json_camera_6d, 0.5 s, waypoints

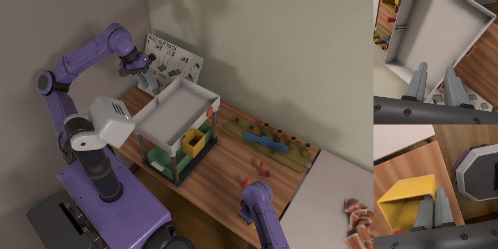R 235 355 1100, 5 63 77, -74 55 -40, 6. L -140 -152 1103, 41 63 66, -86 3 51, 30. Base. Camera 1186, -5 -63 -77
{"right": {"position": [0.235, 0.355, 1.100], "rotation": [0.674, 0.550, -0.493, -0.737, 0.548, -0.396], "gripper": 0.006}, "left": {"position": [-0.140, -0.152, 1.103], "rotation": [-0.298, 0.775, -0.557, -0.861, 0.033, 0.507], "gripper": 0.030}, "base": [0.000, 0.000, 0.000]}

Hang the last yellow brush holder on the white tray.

{"right": {"position": [0.180, 0.184, 1.099], "rotation": [0.726, 0.511, -0.460, -0.686, 0.586, -0.432], "gripper": 0.000}, "left": {"position": [-0.140, -0.152, 1.103], "rotation": [-0.298, 0.775, -0.557, -0.861, 0.033, 0.507], "gripper": 0.030}, "base": [0.000, 0.000, 0.000]}
